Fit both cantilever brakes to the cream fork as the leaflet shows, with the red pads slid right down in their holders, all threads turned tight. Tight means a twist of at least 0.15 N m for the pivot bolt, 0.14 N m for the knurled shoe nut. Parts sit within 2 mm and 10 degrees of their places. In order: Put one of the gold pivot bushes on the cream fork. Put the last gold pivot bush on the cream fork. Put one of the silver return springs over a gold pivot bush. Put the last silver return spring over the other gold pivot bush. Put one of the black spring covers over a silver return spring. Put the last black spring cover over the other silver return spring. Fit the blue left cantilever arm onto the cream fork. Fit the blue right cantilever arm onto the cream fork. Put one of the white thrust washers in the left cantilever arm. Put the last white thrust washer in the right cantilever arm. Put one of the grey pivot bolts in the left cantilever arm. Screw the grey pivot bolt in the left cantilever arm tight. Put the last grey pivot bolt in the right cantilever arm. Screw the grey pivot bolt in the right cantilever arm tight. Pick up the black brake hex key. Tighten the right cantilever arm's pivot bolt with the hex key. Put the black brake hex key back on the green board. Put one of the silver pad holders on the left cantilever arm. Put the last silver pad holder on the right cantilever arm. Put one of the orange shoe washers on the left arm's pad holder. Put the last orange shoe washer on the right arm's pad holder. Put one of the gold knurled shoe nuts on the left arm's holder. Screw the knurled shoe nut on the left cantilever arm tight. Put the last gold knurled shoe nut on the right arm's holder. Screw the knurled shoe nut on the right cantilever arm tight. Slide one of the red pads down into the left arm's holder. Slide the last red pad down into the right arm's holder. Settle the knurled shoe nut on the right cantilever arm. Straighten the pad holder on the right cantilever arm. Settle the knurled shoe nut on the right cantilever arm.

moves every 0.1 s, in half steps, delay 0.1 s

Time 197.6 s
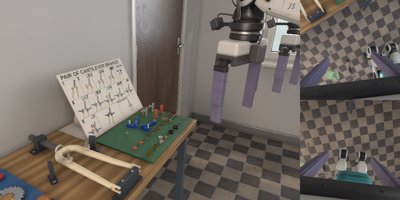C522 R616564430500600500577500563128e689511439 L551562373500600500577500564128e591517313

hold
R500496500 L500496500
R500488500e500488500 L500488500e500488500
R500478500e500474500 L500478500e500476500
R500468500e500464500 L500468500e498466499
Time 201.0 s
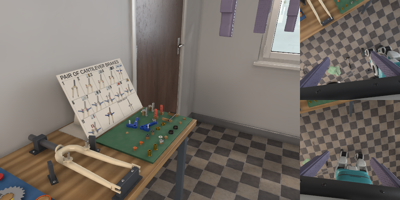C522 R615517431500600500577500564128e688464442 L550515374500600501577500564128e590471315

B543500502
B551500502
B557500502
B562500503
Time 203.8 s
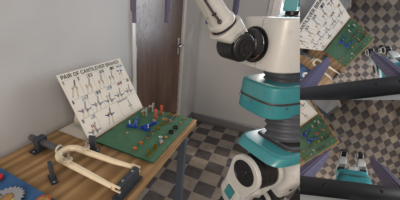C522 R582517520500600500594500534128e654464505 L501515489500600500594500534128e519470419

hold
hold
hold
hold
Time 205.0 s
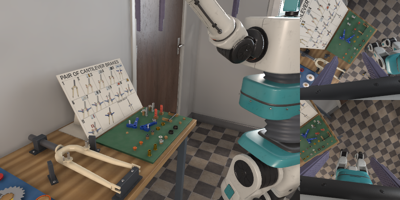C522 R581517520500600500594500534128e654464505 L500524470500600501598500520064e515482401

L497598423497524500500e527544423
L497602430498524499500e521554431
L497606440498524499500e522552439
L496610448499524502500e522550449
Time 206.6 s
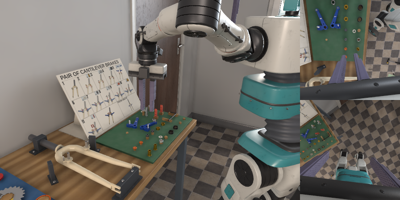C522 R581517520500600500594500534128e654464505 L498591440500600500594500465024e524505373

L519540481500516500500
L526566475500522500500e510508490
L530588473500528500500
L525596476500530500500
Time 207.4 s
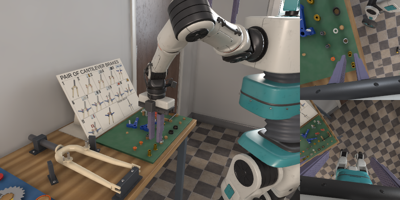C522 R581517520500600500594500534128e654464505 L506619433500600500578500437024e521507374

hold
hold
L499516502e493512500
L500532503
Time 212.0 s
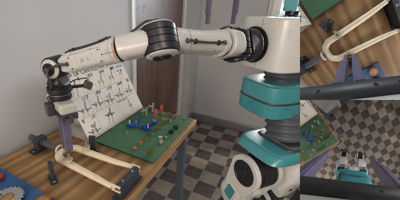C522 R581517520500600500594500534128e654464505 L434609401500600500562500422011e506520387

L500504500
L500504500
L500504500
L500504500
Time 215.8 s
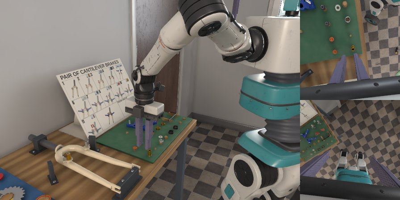C522 R581517520500600500594500534128e654464505 L497619422499600500585501447024e526504372

L518514506
hold
hold
hold
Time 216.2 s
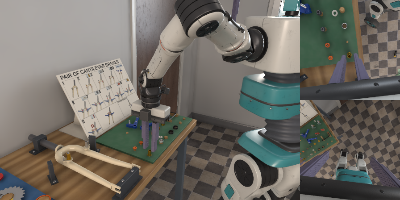C522 R581517520500600500594500534128e654464505 L501622423500600500586500450024e525504372

hold
L499514502
L499526504
L499524504
L499514502500498500500
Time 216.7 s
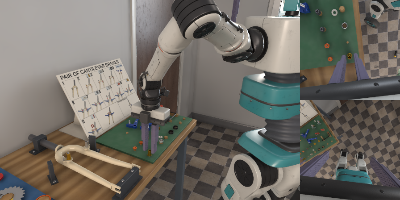C522 R581517520500600500594500534128e654464505 L501625423500600500586500449024e523505374

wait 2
L500500500
hold
L500500500500500500476
hold
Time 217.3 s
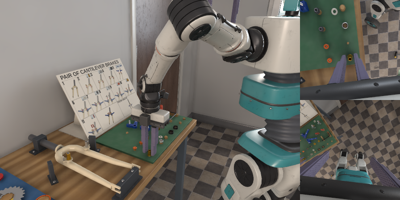C522 R581517520500600500594500534128e654464505 L501627423500600500587500450024e521506374

hold
hold
hold
L500490500
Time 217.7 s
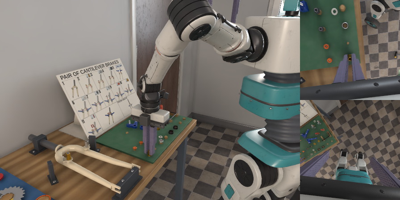C522 R581517520500600500594500534128e654464505 L501627423500600500587500450011e521506374

L498480499
L493472500500498500500
L480466500500494500500e517494490
L447460498500488500500e510500493
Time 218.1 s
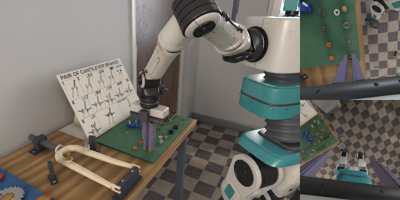C522 R581517520500600500594500534128e654464505 L498621423500600500588500452011e525504373

L415456497500484500500e496508499
L395456497500482500500e480512510
L384462496500478500500e466520519
L379468495499478502500e459526525
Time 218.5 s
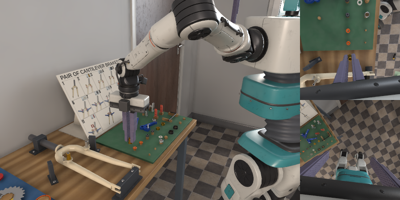C522 R581517520500600500594500534128e654464505 L480612423500600500593500463011e523506373

L379472495499478502500
L384478496499478502500
L392484495499480502500
L419498495499484502500
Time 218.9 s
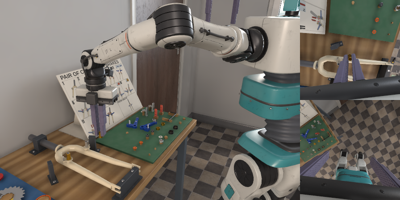C522 R581517520500600500594500534128e654464505 L454606422501600500598499479011e513512381

L448508496499490504500
L474508495
L492502497499498502500
hold
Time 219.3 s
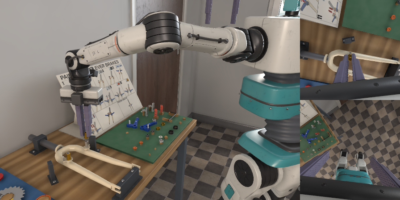C522 R581517520500600500594500534128e654464505 L444607422500600500599500485011e507516387

hold
hold
L499502494
L499504492
L502504491
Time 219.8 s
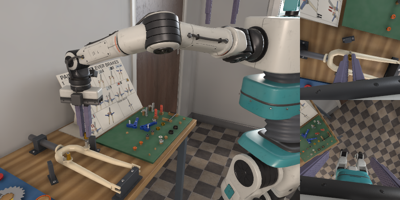C522 R581517520500600500594500534128e654464505 L444608421500600500599500486011e507516387

L502504491
L500504493
L499504492
L500504493
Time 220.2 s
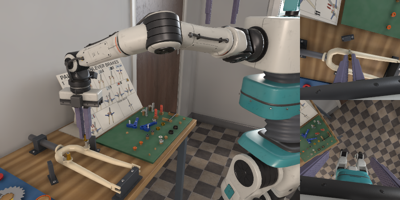C522 R581517520500600500594500534128e654464505 L444608419500600500599500486011e507516386

L501504498
L500504500
L500504500
L500504500
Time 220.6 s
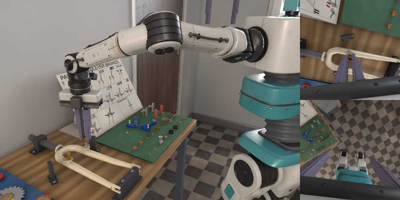C522 R581517520500600500594500534128e654464505 L444609419500600500599500486011e507516386

L500504500
L500506500
L500508500
L499510502
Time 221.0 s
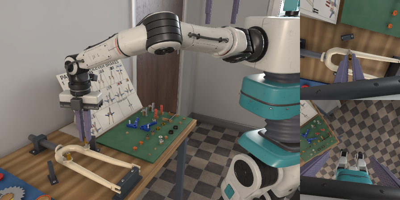C522 R581517520500600500594500534128e654464505 L444611419500600500599500486011e507516386

L500510500
L500510500
L500510500
L500510500
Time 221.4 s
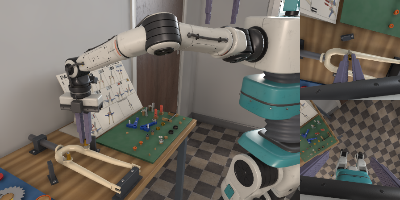C522 R581517520500600500594500534128e654464505 L444613419500600500599500486011e506517387

L500508500
L500508500
L500510500
hold
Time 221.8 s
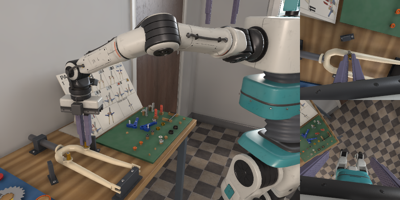C522 R581517520500600500594500534128e654464505 L444615419500600500599500486011e506517387

L500500500
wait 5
L500500500500500500516
hold
hold
hold
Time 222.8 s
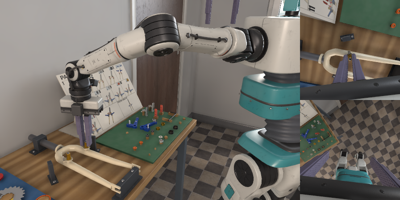C522 R581517520500600500594500534128e654464505 L444615419500600500599500486023e506517387

hold
L500490500
L502474501
L514468518500502500500
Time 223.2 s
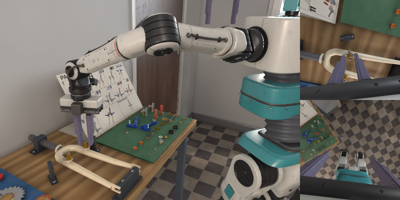C522 R581517520500600500594500534128e654464505 L444612419500600500599500486027e506517387

L535474543500504500500
L556486569500504500500
L572498588500506500500
L580504597500508500500
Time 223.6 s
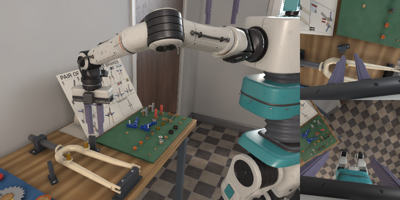C522 R581517520500600500594500534128e654464505 L454609430499600500599501483027e508514385

L582510601501508498500
L582514601501508498500
L581516599500508497500
L581518599500508497500
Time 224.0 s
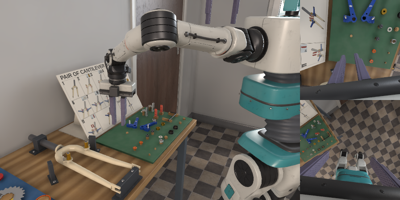C522 R581517520500600500594500534128e654464505 L472611452499600500597501477027e505515389

L581522599501508498500
L582524598500508500500
L579526598500508500500
L577530594501506498500
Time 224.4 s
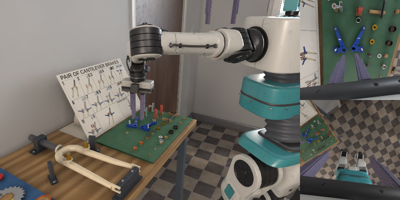C522 R581517520500600500594500534128e654464505 L490616474500600499596500471027e497524401

L574534589503506500500
L558534570502506501500
L535532543500504500500
L516522522
